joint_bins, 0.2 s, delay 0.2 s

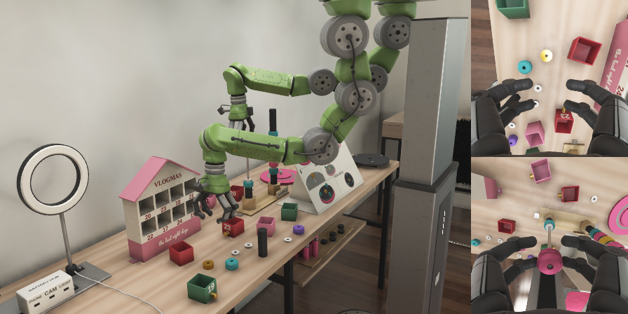R joints -34 24 53 26 131 134 -119, 519 106 275, -6 -2 -100, 23 -97 0, 33, tips 18 -25 130, 18 24 130, -18 25 131, -18 -25 130. L joints 38 -13 36 80 132 124 -79, 367 452 131, -1 11 -99, 100 6 0, 46, tips 18 31 131, 18 -31 130, -18 -31 131, -18 31 131. Torso joints 826. Base. Camera -413 1283 674, 61 -74 -29, -78 -63 -4

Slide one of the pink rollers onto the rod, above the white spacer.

124 101 133 158 132 105 145 68 128 128 128 128 128 128 128 128 128 128 128 128 128 128 128 128 128 128 128 93 128 128 128 128 128 128 128 128 128 128 128 128 128 128 128 128
